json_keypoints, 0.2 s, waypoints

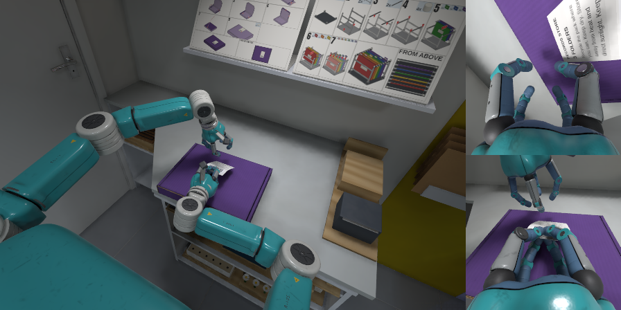R 545 55 112, 95 23 -21, 1 -70 -71, 0, tips 0 -7 123, 7 0 123, 0 7 123, -7 0 123. L 665 94 112, 30 -15 -94, -91 -34 -24, 50, tips 0 32 123, 31 0 123, 0 -31 123, -31 0 123. Base. Camera 73 -230 678, 68 31 -67, 46 -89 6
{"right": {"points": [430.6, 27.8, 136.7, 544.5, 62.6, 119.1, 544.8, 48.3, 104.5], "thumb": [0.0, -7.1, 122.7], "index": [6.7, 0.0, 123.1], "middle": [0.0, 6.8, 122.8], "ring": [-6.6, 0.0, 122.7]}, "left": {"points": [628.8, 111.6, 224.7, 633.3, 81.9, 103.4, 696.8, 105.4, 120.0], "thumb": [0.0, 31.8, 123.1], "index": [31.1, 0.0, 123.4], "middle": [0.0, -31.3, 122.7], "ring": [-31.2, 0.0, 123.1]}, "base": [0.0, 0.0, 0.000]}

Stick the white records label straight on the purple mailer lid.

{"right": {"points": [430.6, 27.4, 136.2, 544.4, 62.3, 118.3, 544.7, 48.2, 104.1], "thumb": [0.0, 0.3, 118.6], "index": [-4.4, 1.0, 117.0], "middle": [-1.0, -4.2, 116.9], "ring": [4.4, 1.0, 116.6]}, "left": {"points": [628.8, 112.0, 224.5, 633.2, 82.2, 103.2, 697.0, 105.8, 119.9], "index": [31.5, 0.0, 123.5], "middle": [0.0, -31.7, 122.8], "ring": [-31.7, 0.0, 123.0]}}
